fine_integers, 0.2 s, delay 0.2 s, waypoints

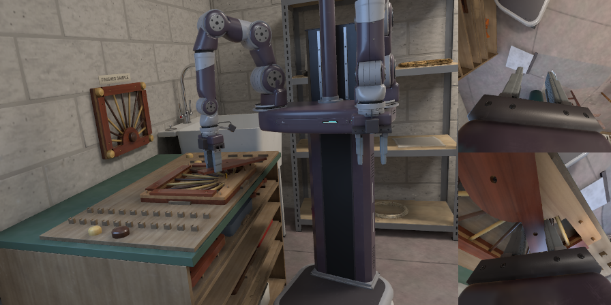R 262 -327 87, 0 0 -100, 32 95 0, 39. L 290 229 158, 1 0 -100, -30 96 0, 47. Base. Camera 1281 475 435, -79 -57 -22, -56 82 -10
26167,-32686,8675,-5066,-30972,66,3903,29020,22910,15819,-4700,31003,10,4677,0,0,0

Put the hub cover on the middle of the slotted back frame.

30005,-25334,8583,2261,-31243,-26,2916,28970,22846,15848,-4622,31034,-44,4677,33,29,1
